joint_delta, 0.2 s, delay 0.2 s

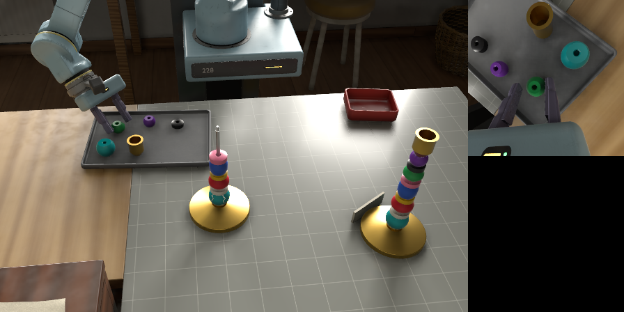R joints 31 46 -21 108 49 70 13, 483 -272 27, 42 45 -78, 73 -68 0, 40. Torso joints 449. Camera 1293 -91 656, -74 8 -67, 10 100 0

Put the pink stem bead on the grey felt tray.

R429441477491491501617500
